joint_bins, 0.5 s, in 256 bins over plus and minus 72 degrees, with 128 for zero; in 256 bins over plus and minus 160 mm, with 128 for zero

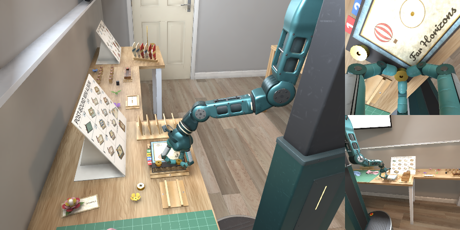R joints -68 -3 80 15 -39 157, 186 314 27, 0 0 -100, -13 -99 0, 21, tips 0 -21 136, 15 9 135, -16 9 136. Torso joints 826. Base. Camera -529 586 709, 81 -27 -52, -31 -95 1

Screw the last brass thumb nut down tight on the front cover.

134 130 126 154 115 82 47 128 125 128 131 129 128 126 130 127 128 128 128 128
